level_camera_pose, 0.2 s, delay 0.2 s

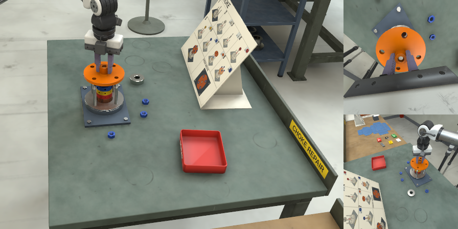R -148 743 1139, 0 100 0, 99 0 -16, 28. Base. Camera 896, 6 62 78, 100 -10 0
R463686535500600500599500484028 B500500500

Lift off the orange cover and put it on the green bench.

R470668527500600500599500484000
